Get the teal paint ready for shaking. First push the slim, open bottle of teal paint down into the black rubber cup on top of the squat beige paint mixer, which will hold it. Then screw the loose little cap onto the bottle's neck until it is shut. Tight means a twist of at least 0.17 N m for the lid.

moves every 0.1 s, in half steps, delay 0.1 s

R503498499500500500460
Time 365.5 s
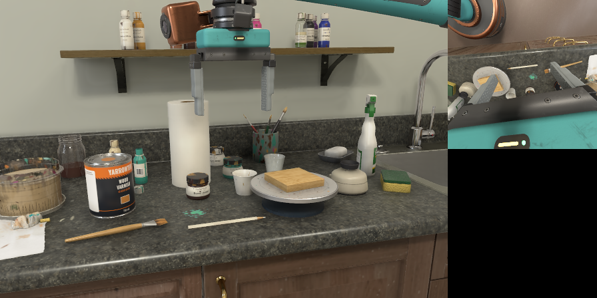C514 R505520401500600500407500464110

R500500504502502501460
R494504513502504501461
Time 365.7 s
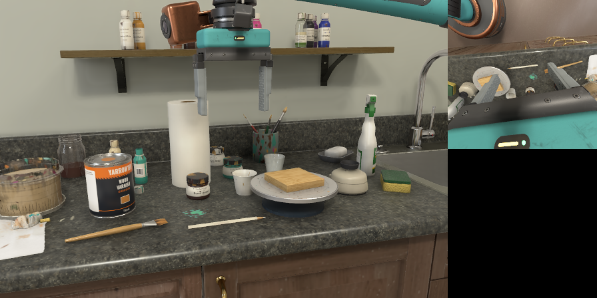C514 R505520402500600500407500464089

R483514532506508501500
R467526553510512504500
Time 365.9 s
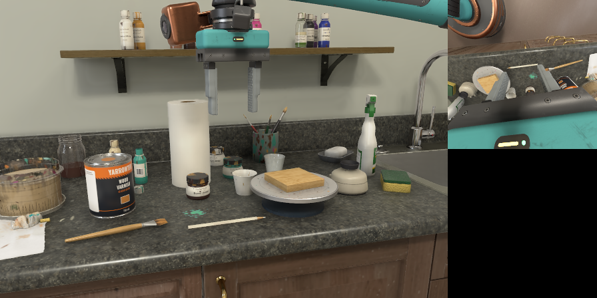C514 R504521403500600500406500465061

R453538577514518504500
R445544593516522505500
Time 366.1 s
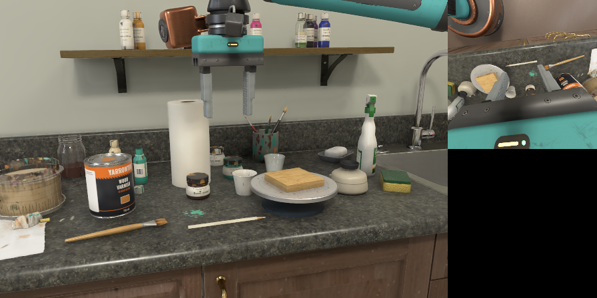C514 R501523407499600503405500468061

R440548601518524504500
R437550605518524504500
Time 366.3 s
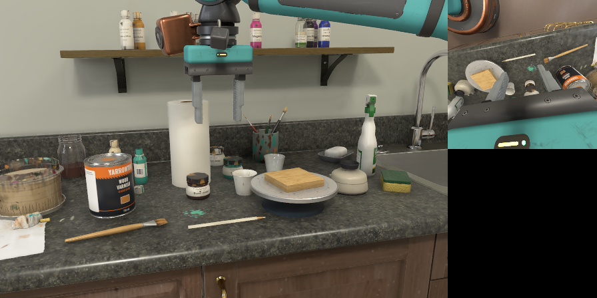C514 R497526414498600507403500474061

R435552605521524504500
R433552604521526504500
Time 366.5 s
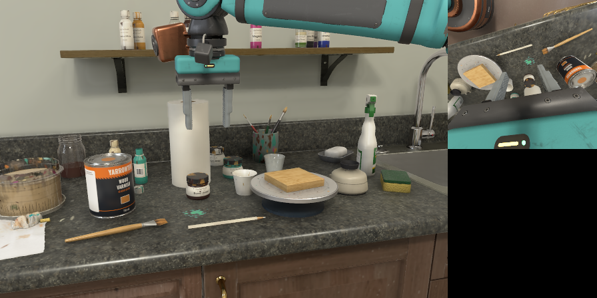C514 R491531422498599512402500481061

R432552606521526504500
R430550605520526503500
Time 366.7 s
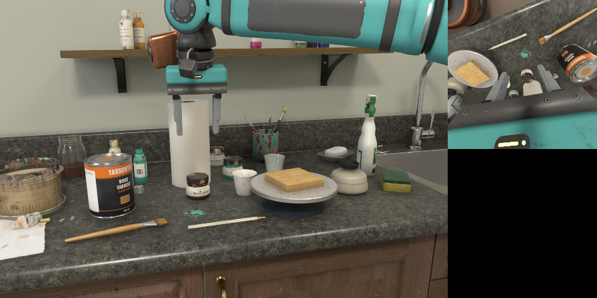C514 R486535430498598517401500488061

R430548605521526501500
R428548601519526500500
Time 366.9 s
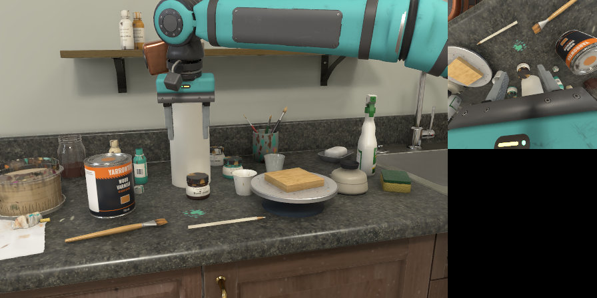C514 R480539439499597522400500495061

R428546601520526498500
R426542600520526498500
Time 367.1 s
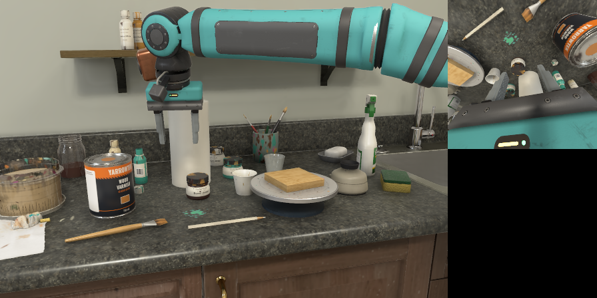C514 R474543447501596527400500502061

R425538602520526498500
R421534601519526500500
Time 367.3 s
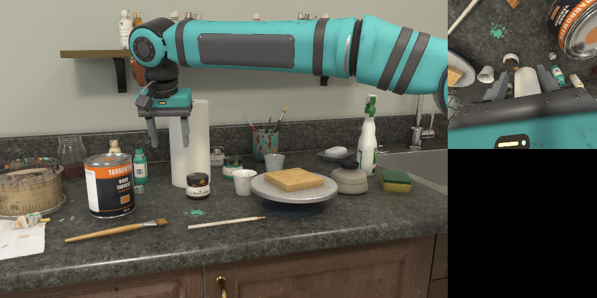C514 R468546455503595532400501509061

R420528603517526499500
R418524602515528498500
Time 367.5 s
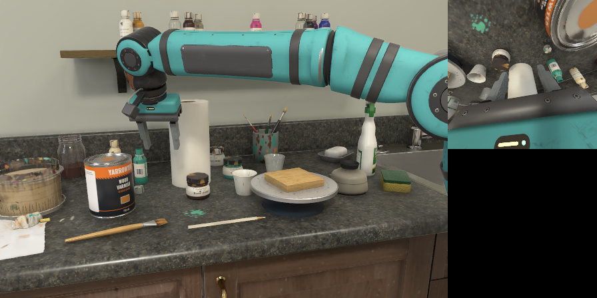C514 R462549462506593536401500516061

R416518601517528496500
R415516600515528495500
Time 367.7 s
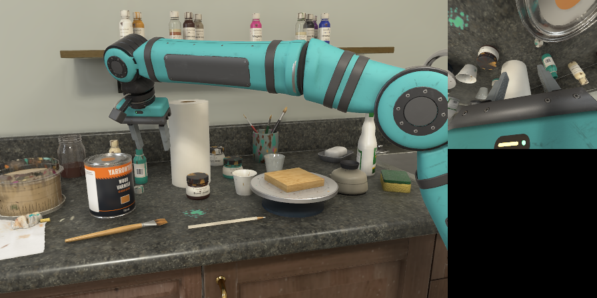C514 R455551470509592539403500523061

R417512597515526495500
R423508591512526496500
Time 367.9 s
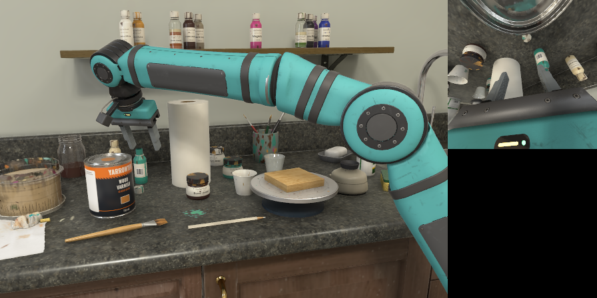C514 R448553478514590542405500531061

R438506574512522496500
R455502554508516498500
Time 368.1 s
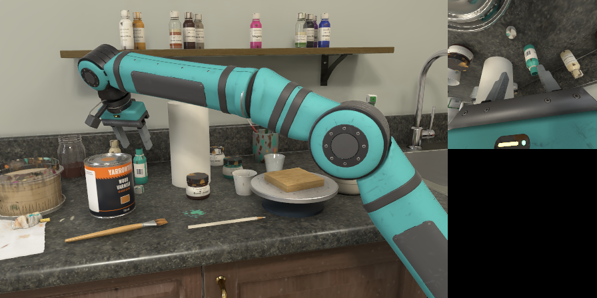C514 R441554485518588544407500537061

R474500531506510499500
hold
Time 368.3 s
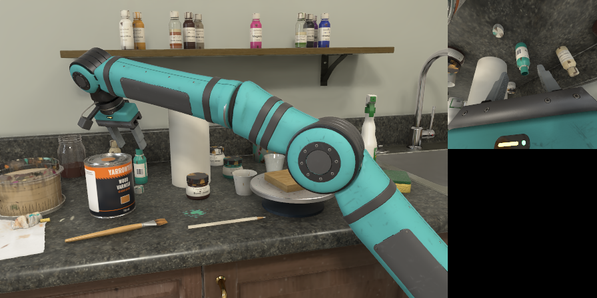C514 R437554490520587545409500541061

hold
hold
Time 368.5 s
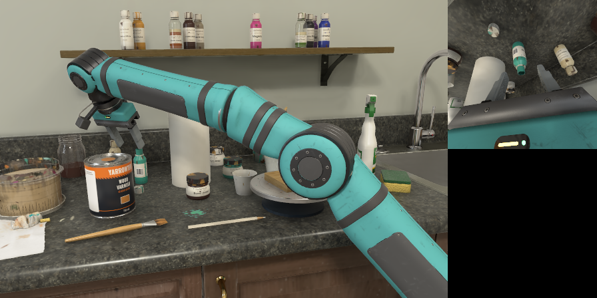C514 R436554491521587545410500543061

hold
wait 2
R504494498
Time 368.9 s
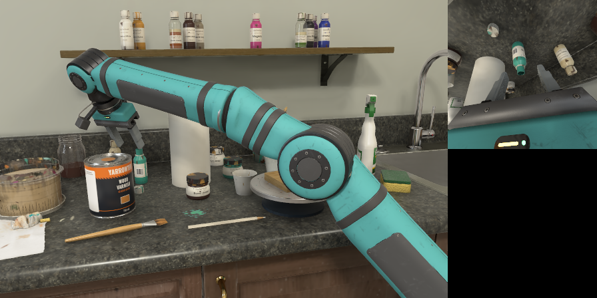C514 R436554491521587545410500543061

hold
hold
hold
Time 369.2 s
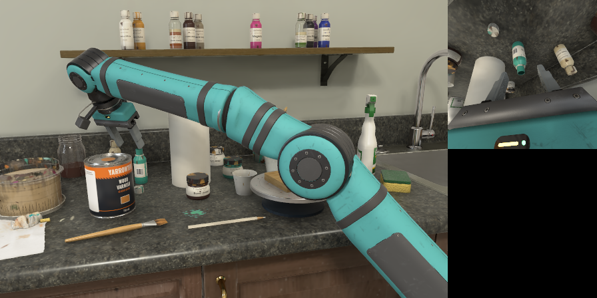C514 R436554491521587545410500543061

R504496498
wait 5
R506506501
R511518505
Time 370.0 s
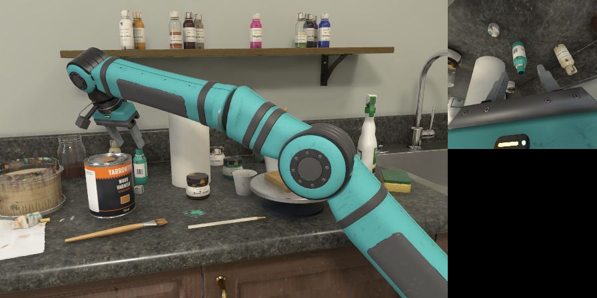C514 R437554491521587545410500543061

R518540513
R522560521
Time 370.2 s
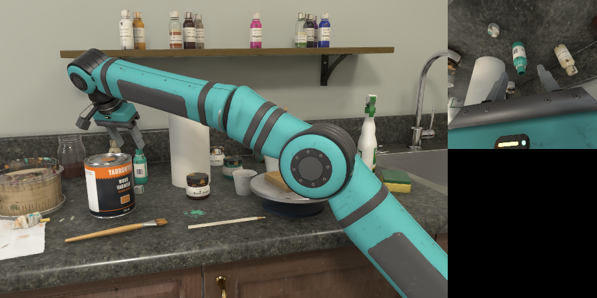C514 R437555491521587545410500543061

R527576529
R527582533
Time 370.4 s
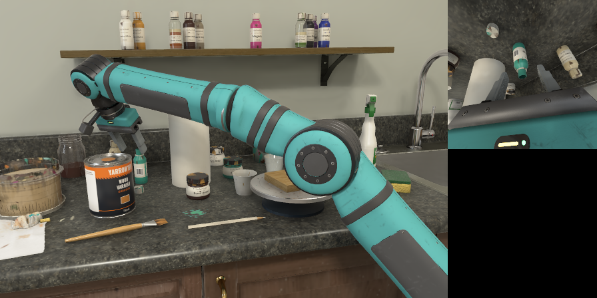C514 R438559493521587545410500543061

R523572531500498500500
R517554525
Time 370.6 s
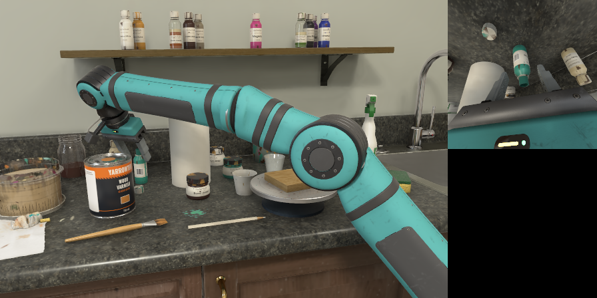C514 R440566495521587545410500543061

R512532515
R509518508500500500500
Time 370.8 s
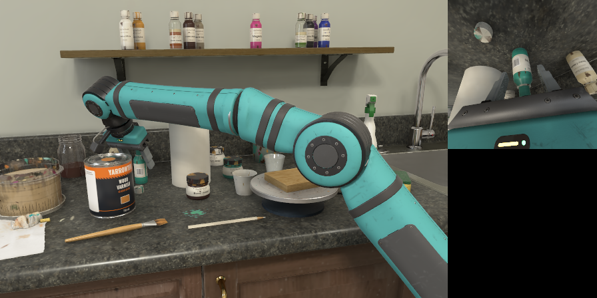C514 R441571498521587545409500542061

R505510503
hold
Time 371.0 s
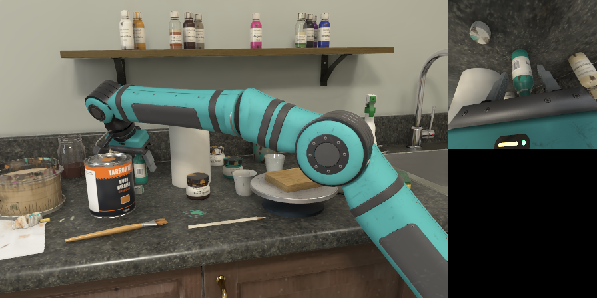C514 R442573498521587545409500542061

hold
R503496499
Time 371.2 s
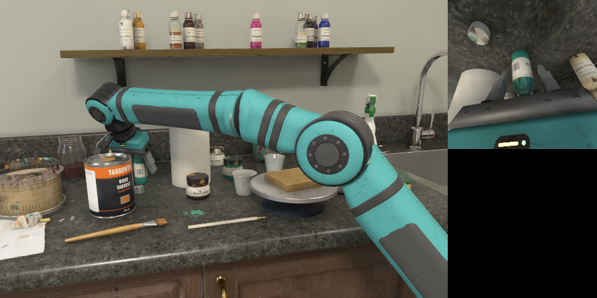C514 R442574499521587545409500542061

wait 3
R503496499500500500460
R503496499500500500460
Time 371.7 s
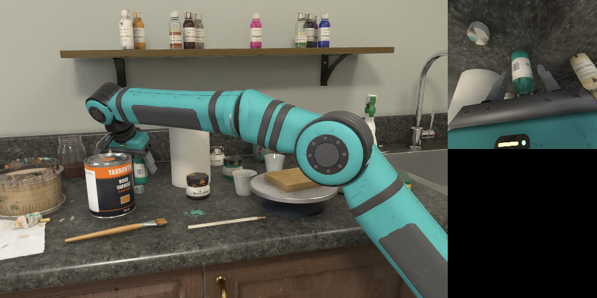C514 R442574499521587545409500542061

R503496499500500500460
R503496499500500500460
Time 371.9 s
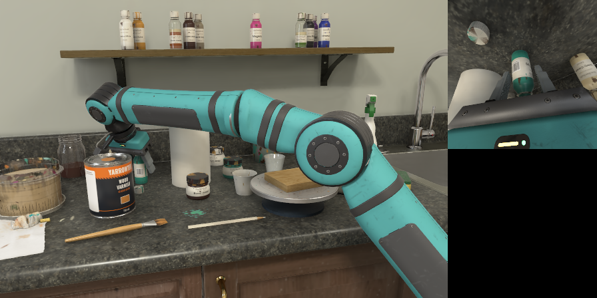C514 R442574499521587545409500542040

hold
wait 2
R504490498
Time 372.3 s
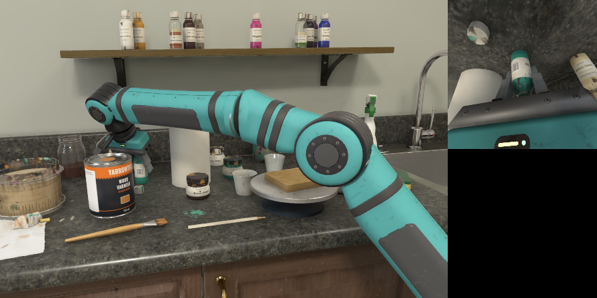C514 R442574499521587545409501542034

R504482498
R505456496
R506432490500498500500
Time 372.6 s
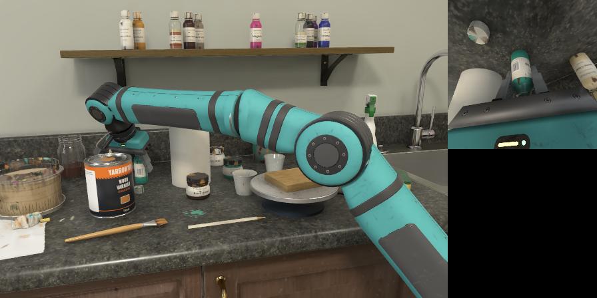C514 R442574499521587545409501542034

R518406471500490500500
R532392449502482501500
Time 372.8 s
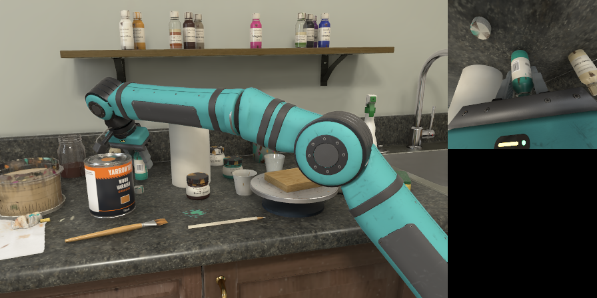C514 R442570499521587545409501542034

R548396422502474501500
R560412403502466501500
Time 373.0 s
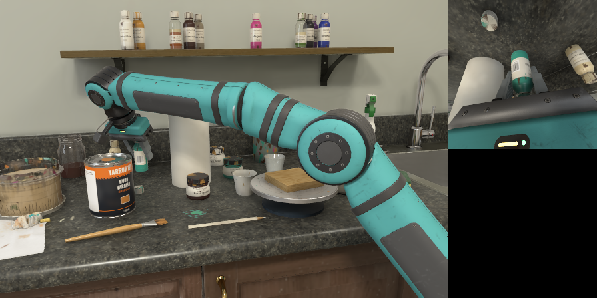C514 R444562496520587546408501539034

R568436389500462500500
R573452385499460502500
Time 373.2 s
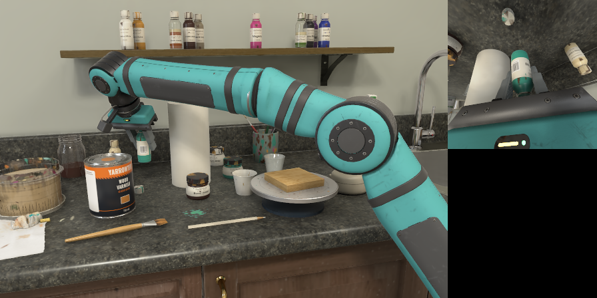C514 R448555489516586548405500531034

R580462382499458502500
R585466386499458502500
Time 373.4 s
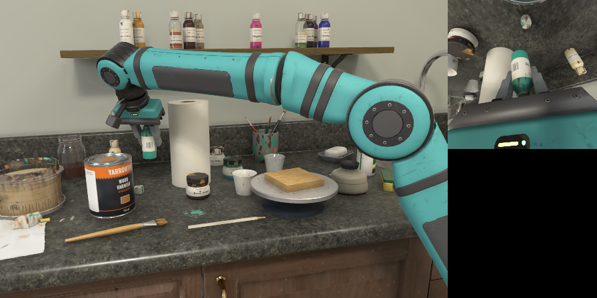C514 R453551481511586549402500521034

R598470396500456500500
R609474408498458499500
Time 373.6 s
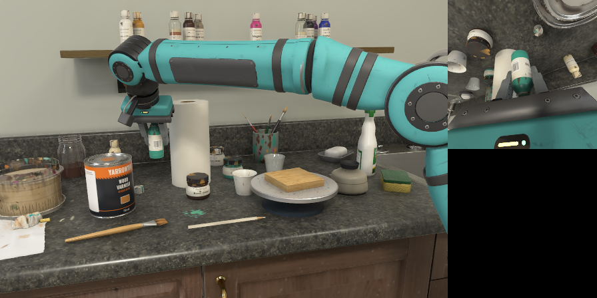C514 R460548472505586550400500509034

R622480425498458499500
R632486443497460501500
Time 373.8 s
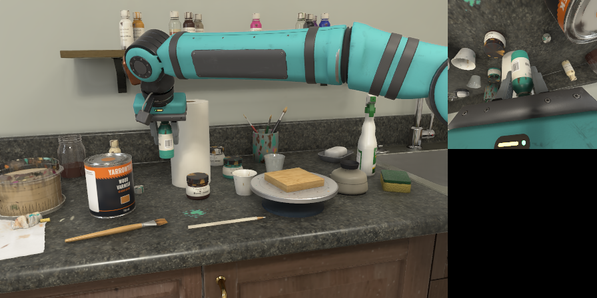C514 R467546464499586551400500497034

R640492460499462502500
R645496475499466502500
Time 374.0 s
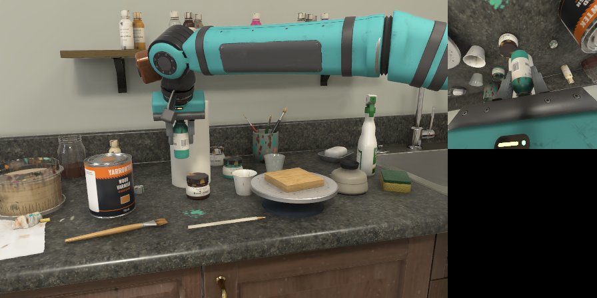C514 R477545459494586550401501486034

R647498483500468500500
R649500491500468500500
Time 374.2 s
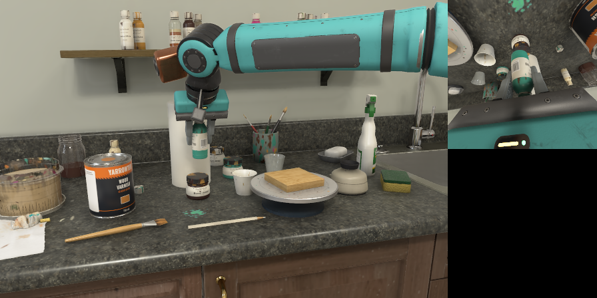C514 R488545457488586549403500477034

R649500496500468500500
R649500503500468500500
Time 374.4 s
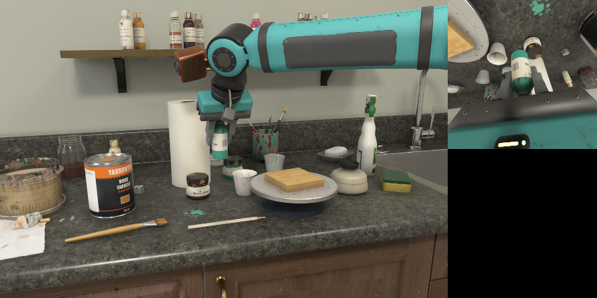C514 R500545456484586548405500468034

R649498510500468500500
R648498519500468500500
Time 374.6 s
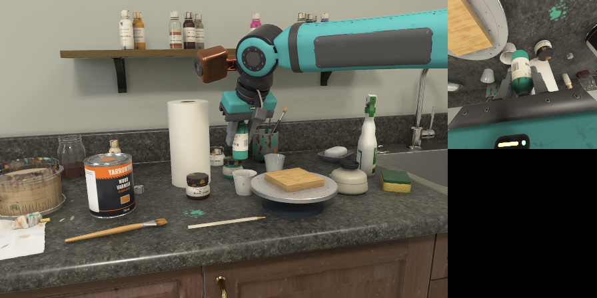C514 R511545456480586546408500460034

R649498526500470500500
R646498534500470500500
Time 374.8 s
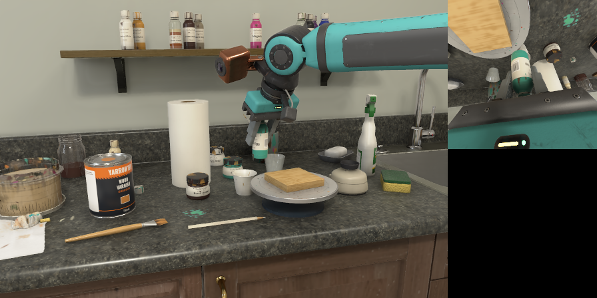C514 R522546458476586544412500452034

R645498540501472498500
R643496546501472498500
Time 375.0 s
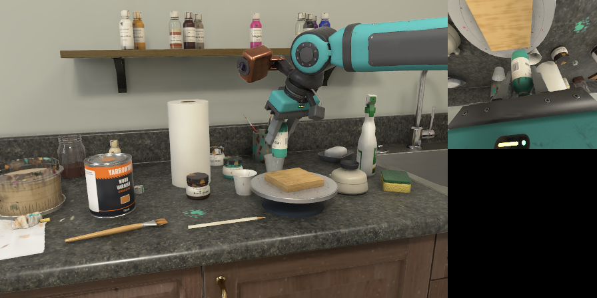C514 R534546460472586542417499445034

R642496548501472498500
R641498550501472498500
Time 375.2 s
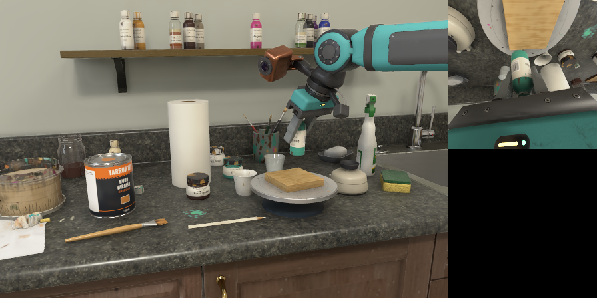C514 R545546464469586540421500439034

R641500550501472498500
R637506549501474498500
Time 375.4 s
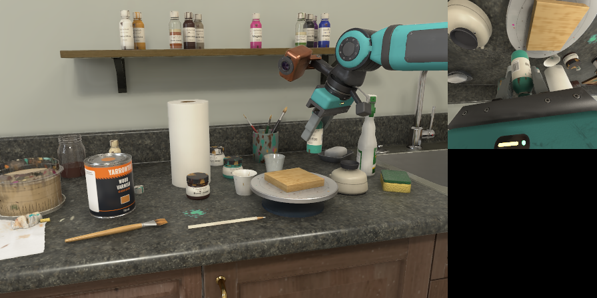C514 R556546468466586537426500433034

R619516543498478499500
R594524535498484499500
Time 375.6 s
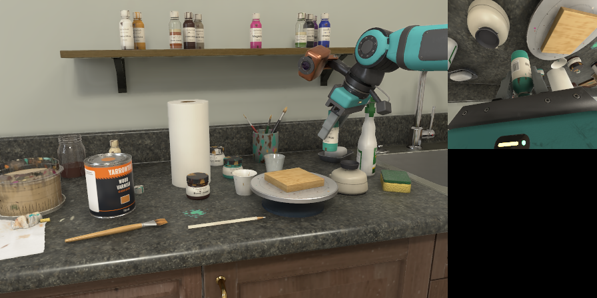C514 R566546472463586535431500427034

R559524522
R532520513501496498500
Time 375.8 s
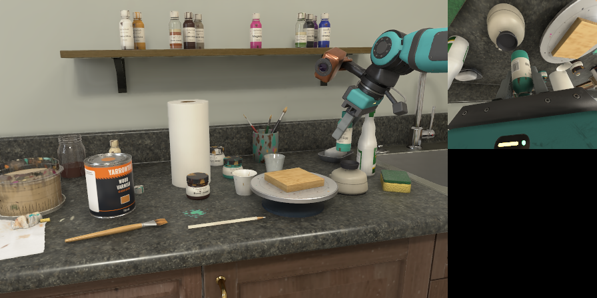C514 R575548476461586532436499424034

hold
R504504500
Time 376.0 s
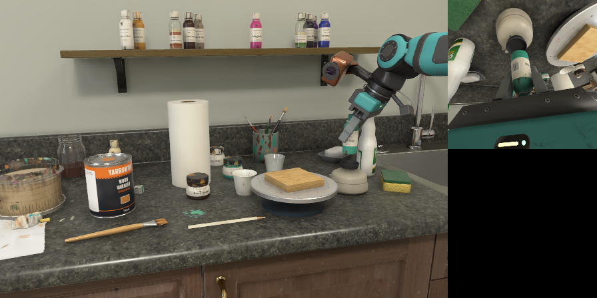C514 R578550477461587531437499422034

hold
hold
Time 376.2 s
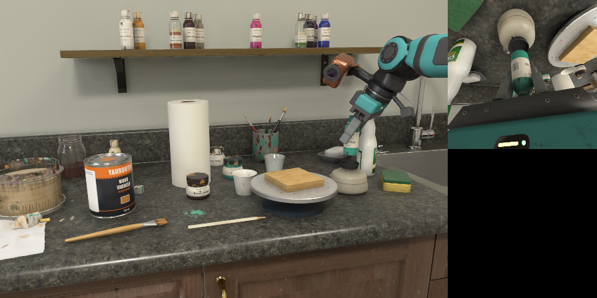C514 R579550478461587532437500422034

hold
R501498498
hold
R501500498
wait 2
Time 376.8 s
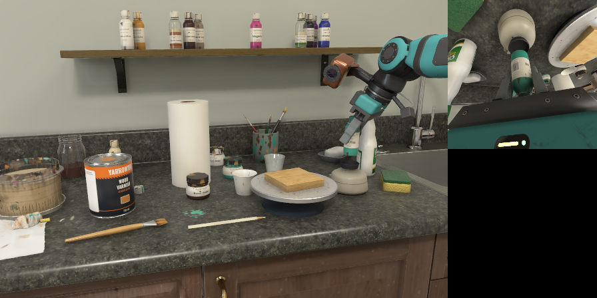C514 R579551478461587532437500422034

hold
hold
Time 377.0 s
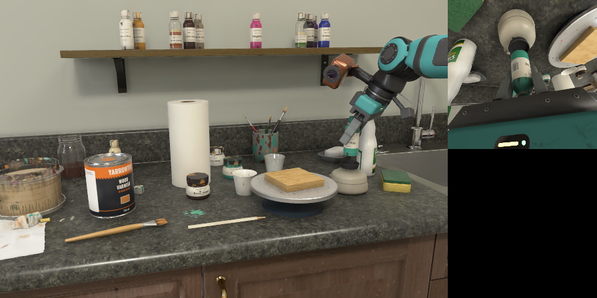C514 R579551478461587532437500422034

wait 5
R499502497
R499508497
R499518497
R501528498
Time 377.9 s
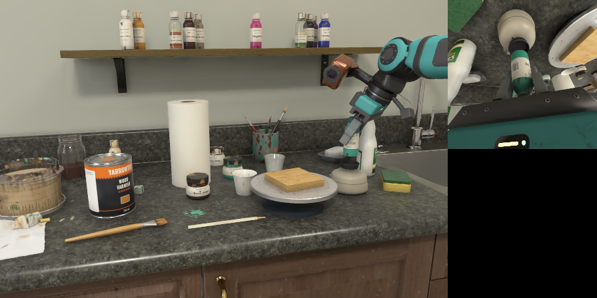C514 R579551478461587532437500422034

R501534498
R501536498
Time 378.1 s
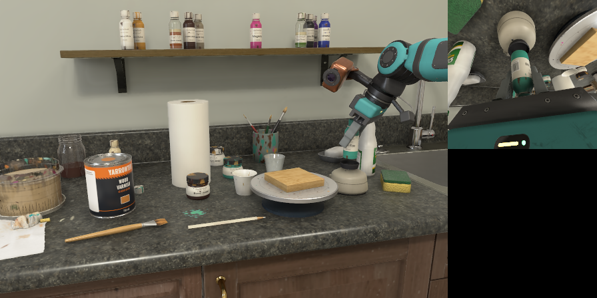C514 R579553478461587532437500422034

R498536499
R497534501
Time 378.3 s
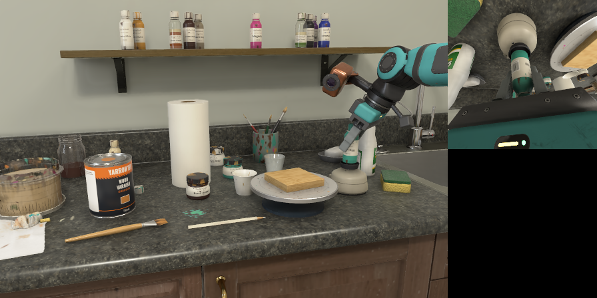C514 R579556478461587532437500422034

R496528502
R496526502
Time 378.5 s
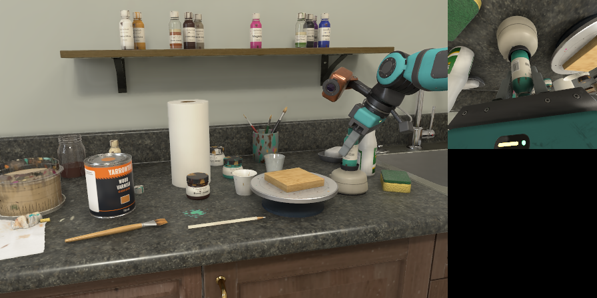C514 R579559478461587532437500422034

hold
hold
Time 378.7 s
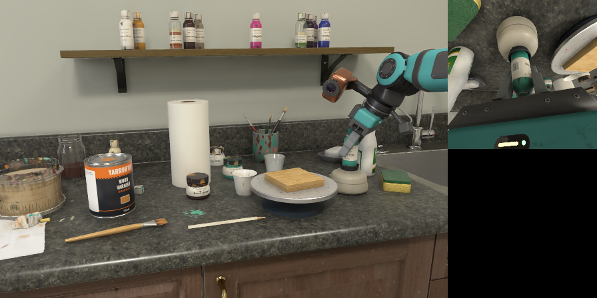C514 R579559478461586532437500422034

R497518501
R500510500
R500502500
R501496498
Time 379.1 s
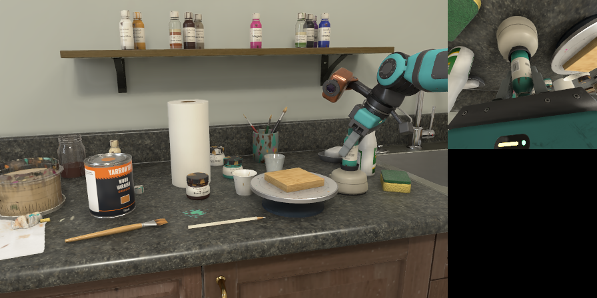C514 R579559478461586532437501422034

R501494498
hold
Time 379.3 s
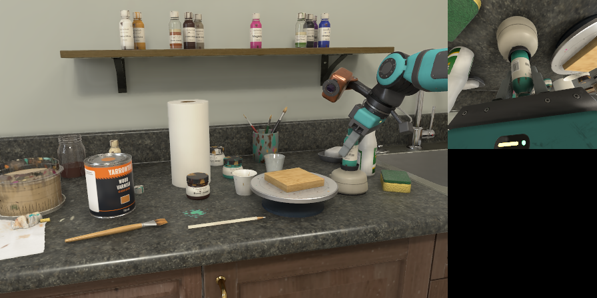C514 R579559478461587532437500422034

hold
hold
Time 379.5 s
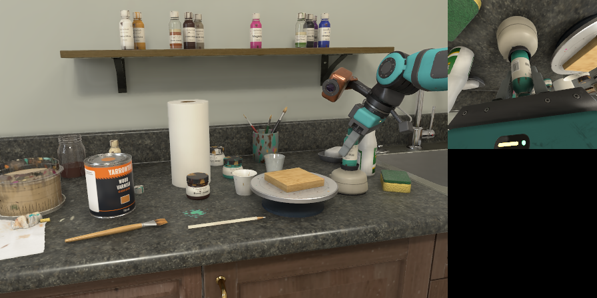C514 R579558478461587531437500422034

hold
R501498498500500500516
